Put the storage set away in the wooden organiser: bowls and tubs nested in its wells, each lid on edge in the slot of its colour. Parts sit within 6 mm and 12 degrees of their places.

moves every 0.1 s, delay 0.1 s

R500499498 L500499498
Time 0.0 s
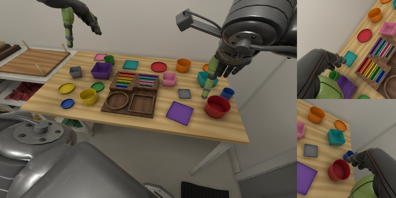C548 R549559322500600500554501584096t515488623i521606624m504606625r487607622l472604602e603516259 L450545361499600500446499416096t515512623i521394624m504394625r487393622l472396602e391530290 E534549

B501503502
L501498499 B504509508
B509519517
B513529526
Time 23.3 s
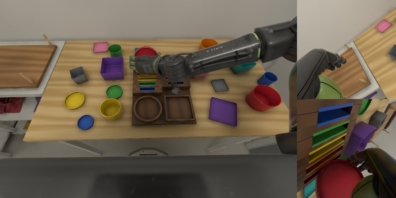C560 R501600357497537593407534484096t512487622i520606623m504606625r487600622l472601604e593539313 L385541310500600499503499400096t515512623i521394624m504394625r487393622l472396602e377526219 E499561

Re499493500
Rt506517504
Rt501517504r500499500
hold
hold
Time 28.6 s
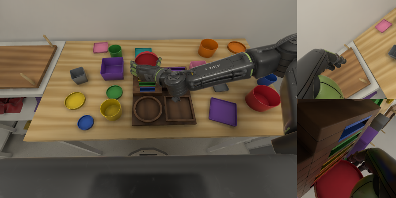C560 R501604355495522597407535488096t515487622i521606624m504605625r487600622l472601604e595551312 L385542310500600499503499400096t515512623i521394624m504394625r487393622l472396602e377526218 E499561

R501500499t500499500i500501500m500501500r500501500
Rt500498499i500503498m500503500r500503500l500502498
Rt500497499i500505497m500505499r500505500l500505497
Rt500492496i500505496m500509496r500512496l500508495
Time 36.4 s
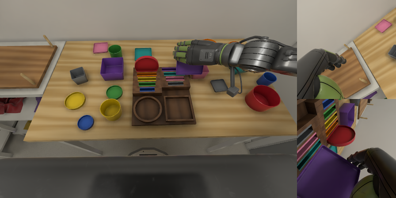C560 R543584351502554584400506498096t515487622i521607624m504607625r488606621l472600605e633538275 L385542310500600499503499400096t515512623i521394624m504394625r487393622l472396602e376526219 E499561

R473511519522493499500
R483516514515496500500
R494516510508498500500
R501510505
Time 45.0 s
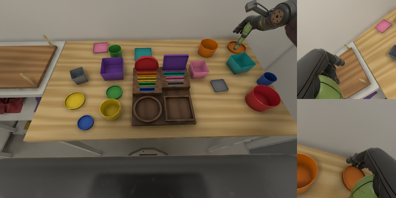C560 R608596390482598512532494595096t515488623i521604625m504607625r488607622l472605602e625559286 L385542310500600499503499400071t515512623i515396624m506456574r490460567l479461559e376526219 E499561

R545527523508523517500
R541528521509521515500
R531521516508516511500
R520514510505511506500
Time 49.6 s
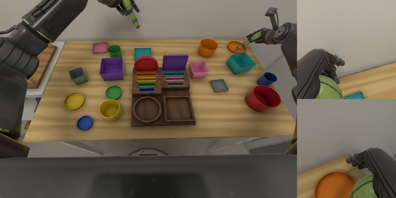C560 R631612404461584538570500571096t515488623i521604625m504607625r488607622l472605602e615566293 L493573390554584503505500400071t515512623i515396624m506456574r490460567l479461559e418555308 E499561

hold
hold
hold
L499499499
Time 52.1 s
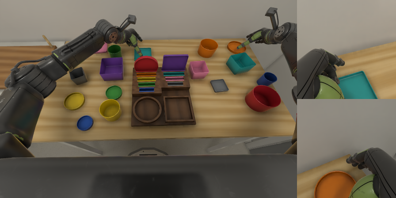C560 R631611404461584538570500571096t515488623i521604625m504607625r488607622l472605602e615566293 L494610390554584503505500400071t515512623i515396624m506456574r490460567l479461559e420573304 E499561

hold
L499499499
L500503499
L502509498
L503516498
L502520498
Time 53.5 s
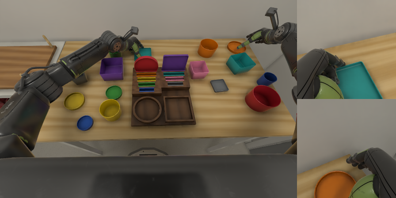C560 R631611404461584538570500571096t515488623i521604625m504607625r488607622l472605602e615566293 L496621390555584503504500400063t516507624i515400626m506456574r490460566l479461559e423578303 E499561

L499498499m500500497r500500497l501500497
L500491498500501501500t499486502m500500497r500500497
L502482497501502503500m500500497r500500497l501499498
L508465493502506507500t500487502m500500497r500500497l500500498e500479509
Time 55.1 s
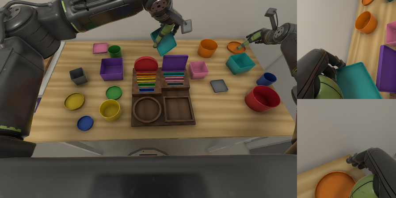C560 R631612404461584538570500572096t515488623i521604625m504607625r488607622l472605602e615566293 L522577361480595523426501433063t515506624i515401626m506455563r490458556l478458551e438541314 E499561

L518502469517522514500e513492501
L515508472518522513500e509494500
L511514476518521511500
L508519480519522509500
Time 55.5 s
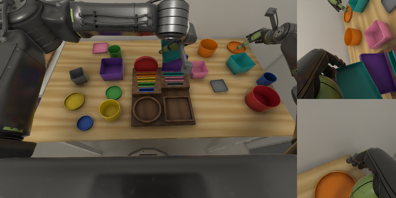C560 R631611404461584538570500572096t515488623i521604625m504607625r488607622l472605602e615566293 L530579350474580554408497460063t515506624i515401626m506455563r490457556l478458551e443536315 E499561

L507523485520522508500
L504531490520520507500
L503533495518518505500
L501528500511513503500
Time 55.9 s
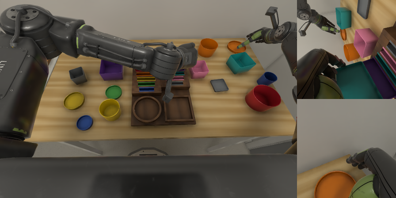C560 R631611404461584538570500571096t515488623i521604625m504607625r488607622l472605602e615566293 L534589345487557581401493489063t515506624i515401626m506455563r490457556l478458551e442541315 E499561

L500520503505506501500
L499509503502502500500
hold
L499499499
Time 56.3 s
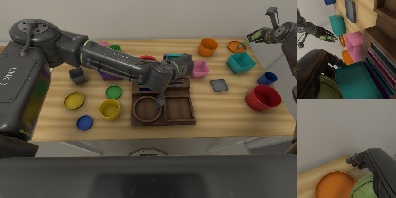C560 R631611404461584538570500571096t515488623i521604625m504607625r488607622l472605602e615566293 L534596346493550586400492497063t515506624i515401626m506455563r490457556l478458551e440548315 E499561

L499499499500500500500
L499500499501500500500t500485502i500515502
L499502498505500500500t500480503i500520503e506503500
L500504496508500500500t500479503i500521503
L501504495510500500500t501478502i501522503
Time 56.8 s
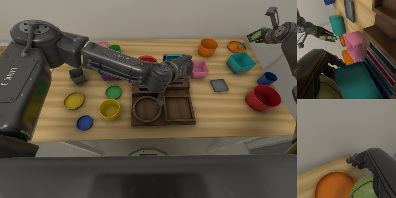C560 R631611404461584538570500571096t515488623i521604625m504607625r488607622l472605602e615566293 L534597346493548588400492497062t515506625i515402626m506455563r490457556l478458551e440549315 E499561

L500505495510500500500t500478502
L500505495511500500500
L500505496510500500500
L500505496506500500500
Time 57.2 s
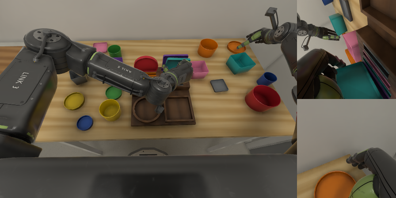C560 R631611404461584538570500571096t515488623i521604625m504607625r488607622l472605602e615566293 L535599345493534594400492496062t515506625i516402626m506455563r490457556l478458551e443554315 E499561

L499504497
L499502496
L499501494
L500501494
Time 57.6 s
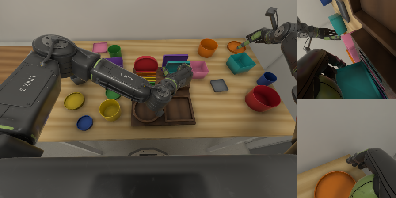C560 R631611404461584538570500571096t515488623i521604625m504607625r488607622l472605602e615566293 L535601344493529595400492495062t515506625i516402626m506455563r490457556l478458551e444557314 E499561

L501501497
L501501500
L500502501498500500500
L499502502496500499500
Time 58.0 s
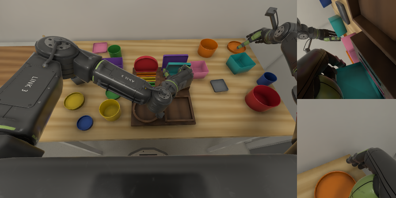C560 R631611404461584538570500571096t515488623i521604625m504607625r488607622l472605602e615566293 L536602343493529595400492495062t515506625i516402626m506455563r490457556l478458551e445558314 E499561

L498502503495501498500
L497503502495501497500
L496503502495500496500
L497503502495500496500e495501499
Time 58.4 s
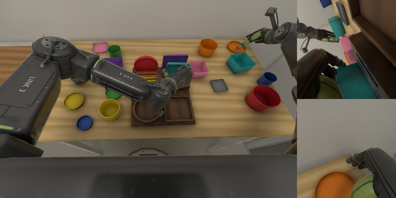C560 R631611404461584538570500571096t515488623i521604625m504607625r488607622l472605602e615566293 L535604344495536593400494497062t515506625i516402626m506455563r490457556l478458551e443558314 E499561

L497503502495501497500
L498503502495501498500
L498502502494500498500
L499502502493500499500
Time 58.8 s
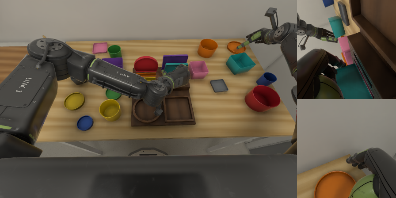C560 R631612404461584538570500571096t515488623i521604625m504607625r488607622l472605602e615566293 L535606345497543590400499498062t515506625i516402626m506455563r490457556l478458551e440559314 E499561

L499502502493500499500t500483502i500517502
L499501502t500494501i500506501
L498500500498500500500t500501500i500499500
Lt500502499i500497499
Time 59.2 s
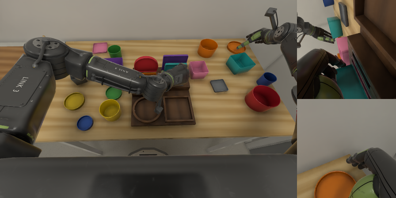C560 R631612404461584538570500572096t515488623i521604625m504607625r488607622l472605602e615566293 L535608346498551586400500497063t515507624i516402626m506455563r490457556l478458551e439558314 E499561

Lt500503499i500497499
hold
hold
Lt500502500i500498500m500501505r500500503l501502502
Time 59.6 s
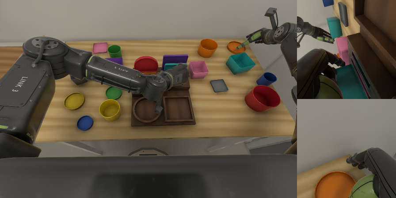C560 R631612404461584538570500571096t515488623i521604625m504607625r488607622l472605602e615566293 L535608346498552586400500498068t515510623i516398625m506455563r490457556l478458551e438558314 E499561

Li500498500m500501506r500501504l500501503
Li500498499m500500506r500502507l500501504
Lm500500506l500501503
Lm500500505r500500503l501502504
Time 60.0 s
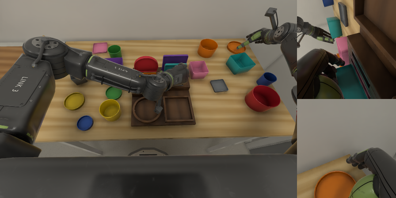C560 R631612404461584538570500571096t515488623i521604625m504607625r488607622l472605602e615566293 L535608346498552586400500498070t515512623i516397624m506456569r490459561l478459555e438558314 E499561

Li500499500m500501504r500500502
Lr500500502l501501503
Lm500500501
Lr500501501
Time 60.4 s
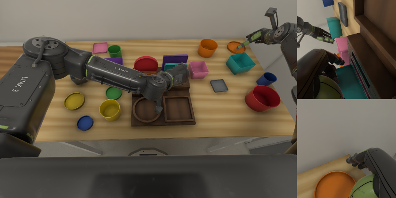C560 R631612404461584538570500571096t515488623i521604625m504607625r488607622l472605602e615566293 L535608346498552586400500498071t515512623i515395624m506457574r490459564l479461558e438558314 E499561

Lr500501501l500500501
hold
hold
hold
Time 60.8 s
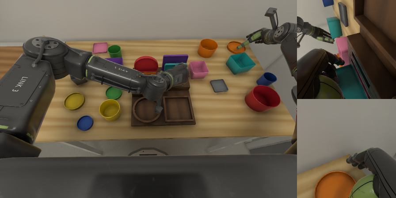C560 R631612404461584538570500571096t515488623i521604625m504607625r488607622l472605602e615566293 L535608346498552586400500498071t515512623i515395624m506456574r490460566l479461559e438558314 E499561

hold
hold
hold
hold
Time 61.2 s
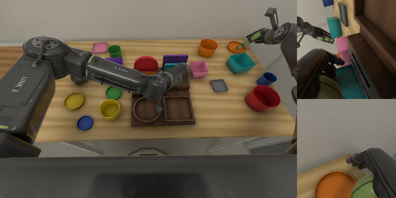C560 R631612404461584538570500571096t515488623i521604625m504607625r488607622l472605602e615566293 L535608346498552586400500498071t515512623i515395624m506456574r490460566l479461559e438558314 E499561

hold
Rm500498500
Ri498502499m500481498r499492501l500497502
Ri496502499m500452484r500463496l502476507
Ri495502499m502443459r501439471l506447497
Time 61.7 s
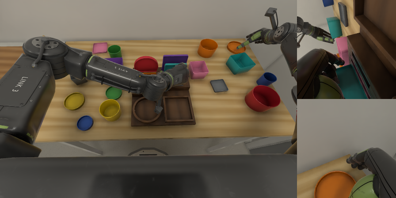C560 R631612404461584538570500571096t515488623i520604625m504595625r487602622l472603603e615566293 L535608346498552586400500498071t515512623i515395624m506456574r490460566l479461559e438558314 E499561

Ri496502499m502460453r503445447l507438469
Rm502484466r501471450l504460452
Rr500494473
Rm500499496r501500496l500500486
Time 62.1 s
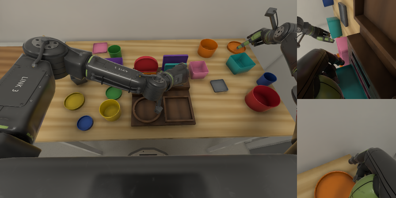C560 R631612404461584538570500571072t515488623i515606624m506544577r489540571l479537569e615566293 L535608346498552586400500498071t515512623i515395624m506456574r490460566l479461559e438558314 E499561

Rr501500498l501500498
R498501499l501500498
R496505500r500500498l500501497
R495511500r500500498
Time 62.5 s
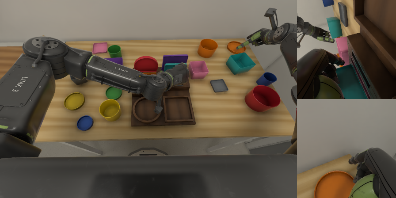C560 R630612404461584538570500571072t515488623i515606624m506544575r490540567l479538561e615566293 L535608346498552586400500498071t515512623i515395624m506456574r490460566l479461559e438558314 E499561

R495516501r500500499
R496516500
R497512499t500501500i500499500
R499507498t500511501i500489501
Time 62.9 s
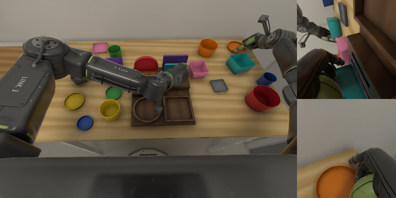C560 R629619405461584538570500571072t515488623i515605624m506544575r490540566l478539560e612569295 L535608346498552586400500498071t515512623i515395624m506456574r490460566l479461559e439558313 E499561

R498503499t500506502i500494502m500500499l501500499
Rt500508501i500492501
Ri500493502
R499499498t500512502i500488502m500500498r500500498l500501498
